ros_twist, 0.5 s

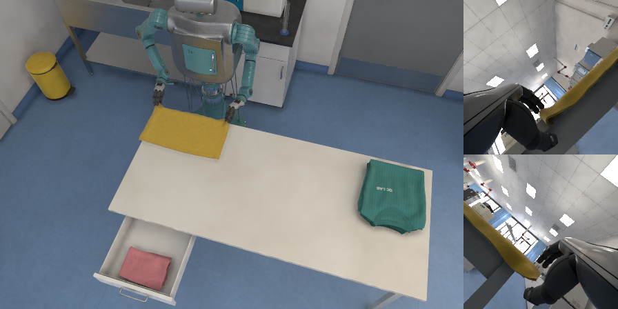R 316 -234 816, 81 12 -57, 57 9 82, 54, tips 15 12 124, 21 81 126, 4 81 125. L 315 222 816, 81 -11 -57, -57 8 -82, 53, tips 15 -12 124, 21 -81 125, 4 -81 125. Base. Camera 1607 699 2678, -49 -18 -85, -30 95 -3

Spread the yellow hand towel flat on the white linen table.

right_twist: {linear: {x: 0.030, y: 0.016, z: -0.011}, angular: {x: 0.02, y: -0.15, z: 0.00}}
right_gripper: {position: 0.034}
right_thumb: {thumb_x: 0.000, thumb_y: 0.012, thumb_z: -0.002}
right_index: {index_x: 0.000, index_y: -0.013, index_z: -0.002}
right_middle: {middle_x: 0.001, middle_y: -0.009, middle_z: -0.002}
left_twist: {linear: {x: 0.030, y: -0.047, z: -0.007}, angular: {x: -0.03, y: -0.16, z: 0.00}}
left_gripper: {position: 0.038}
left_thumb: {thumb_x: 0.000, thumb_y: -0.011, thumb_z: 0.000}
left_index: {index_x: 0.000, index_y: 0.010, index_z: 0.000}
left_middle: {middle_x: 0.000, middle_y: 0.007, middle_z: 0.000}
cmd_vel: {linear: {x: 0.000, y: 0.000}, angular: {z: 0.000}}
